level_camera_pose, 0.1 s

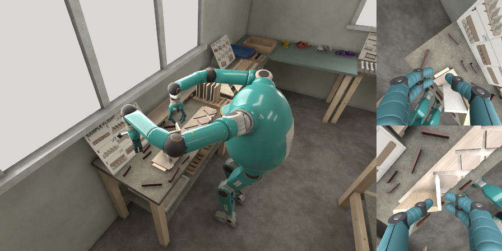R -73 839 1018, 4 100 2, 94 -4 33, 23, tips 0 -21 145, 12 20 147, -12 20 147. L -275 813 767, 0 100 -1, -38 1 92, 22, tips 0 20 145, 12 -19 146, -12 -19 146. Base. Camera 1064, 0 65 76, 100 1 0
R482710504504600502594496533023t500500500i500500500m500500500 L431703442500600499462501592022t500500500i500500500m500500500 B500500500

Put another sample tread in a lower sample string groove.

R482710505504600501594496533024t500501500i500499500 B504485500
